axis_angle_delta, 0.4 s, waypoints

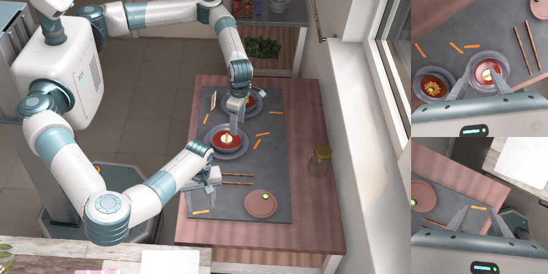R 538 -267 68, 0 0 -100, -94 -33 0, 64. L 625 80 96, 0 0 -100, -28 -96 0, 62. Base. Camera 677 -1031 1255, -10 66 -74, 99 14 -1

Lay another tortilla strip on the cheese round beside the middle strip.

right position: 0.0 0.0 0.0
left position: 5.6 3.0 0.0; rotation: 0.00 0.00 -1.00 27.5
